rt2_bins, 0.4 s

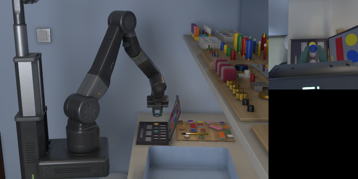R 438 369 85, 5 50 -86, 100 -9 1, 26. Base. Camera 182 -1568 731, 7 97 -25, 100 -7 -2

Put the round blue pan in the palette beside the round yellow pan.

0 122 114 98 133 128 119 254 128 128 128
